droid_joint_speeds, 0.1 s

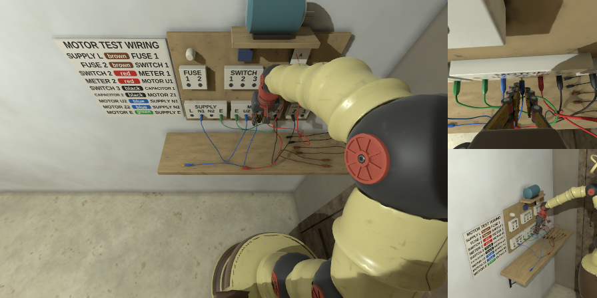R joints -2 -6 27 97 -2 40 6, 611 17 182, 35 -1 -94, -5 -100 -1, 11. Torso joints 120. Base. Camera 48 189 742, 59 -3 -81, -4 -100 0

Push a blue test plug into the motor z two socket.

[0.01, 0.10, -0.02, -0.10, 0.01, 0.03, -0.01, 1.00, 0.000, 0.000, 0.000, 0.00]
